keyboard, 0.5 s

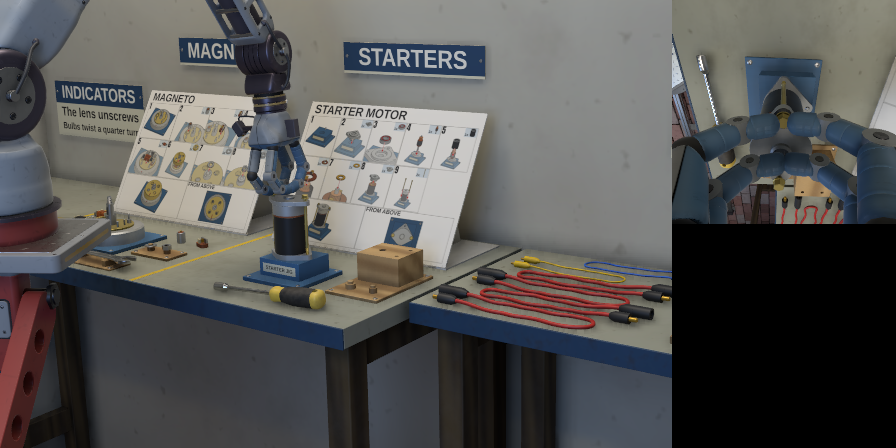R -113 423 1949, 8 100 -6, 57 0 82, 5, tips 18 -10 130, 18 11 131, -18 6 129, -18 -6 130. Base. Camera 573, -1 24 97, 100 4 0

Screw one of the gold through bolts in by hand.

> a17 s6 e60 x5 thumb 0 2 -2 index 0 -4 -2 middle 0 -3 -2 ring 0 2 -2
